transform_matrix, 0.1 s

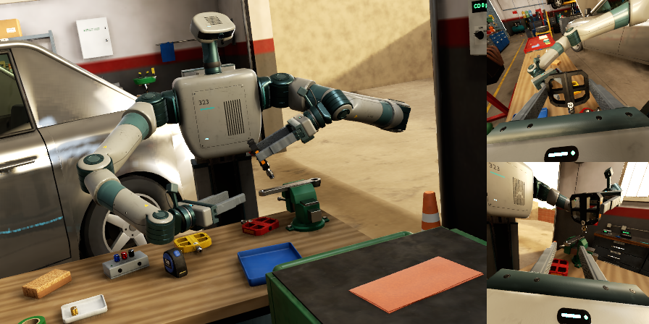R 571 -57 963, -58 81 0, 81 58 0, 56. L 549 39 1074, -9 -91 -39, -100 10 -1, 99. Base. Camera 2030 -234 1398, -96 15 -22, 18 97 -13
right matrix: -0.001 0.815 -0.580 0.571 0.001 0.580 0.815 -0.057 1.000 0.000 -0.002 0.963; gripper: 0.056
left matrix: -0.043 -0.995 -0.086 0.549 -0.392 0.096 -0.915 0.039 0.919 -0.006 -0.394 1.074; gripper: 0.099
base: 0.000 0.000 0.000

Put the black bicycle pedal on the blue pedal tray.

right matrix: 0.000 0.871 -0.492 0.579 0.002 0.492 0.871 -0.098 1.000 -0.001 -0.001 0.963
left matrix: -0.235 -0.946 -0.221 0.597 -0.671 0.323 -0.668 0.034 0.704 -0.009 -0.711 1.066; gripper: 0.089
